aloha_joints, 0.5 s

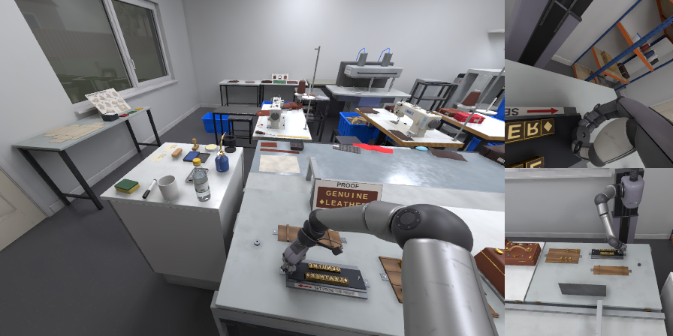R joints 113 28 21 84 -4 -56 -129, 450 -141 39, 1 0 -100, -51 86 0, 18, tips 12 23 104, 20 53 105, 5 55 105, -8 34 53. Torso joints 809. Base. Camera 140 -2 670, 82 0 -57, 0 -100 0
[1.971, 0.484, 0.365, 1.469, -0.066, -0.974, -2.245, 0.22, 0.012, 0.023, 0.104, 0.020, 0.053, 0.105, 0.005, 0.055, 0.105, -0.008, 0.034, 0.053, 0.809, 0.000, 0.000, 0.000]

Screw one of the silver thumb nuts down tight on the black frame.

[2.158, 0.768, 0.300, 2.021, 0.327, 0.084, -1.690, 0.04, 0.013, 0.036, 0.100, 0.019, 0.046, 0.103, 0.005, 0.049, 0.102, -0.008, 0.034, 0.049, 0.809, 0.000, 0.000, 0.000]
